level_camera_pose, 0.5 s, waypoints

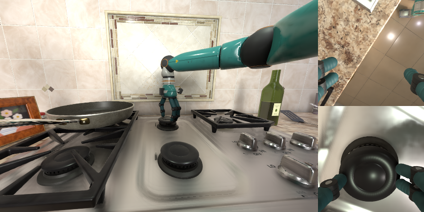R 44 138 492, 0 100 0, 54 0 -84, 66, tips 0 -42 146, 12 41 147, -12 42 147. L -453 -33 15, 0 100 0, 55 0 -84, 90, tips 0 54 146, 12 -53 147, -12 -53 147. Base. Head -33 10. Camera 188, 0 18 98, 100 0 0
R511535373500600500554500416066t500500500i500500500m500500500 L387492254500600500555500416090t500500500i500500500m500500500 B500500500 E500500

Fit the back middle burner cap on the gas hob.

R511537373500600500554500416051t500523496i500480497m500480497 L387492254500600500555500416091t500501500
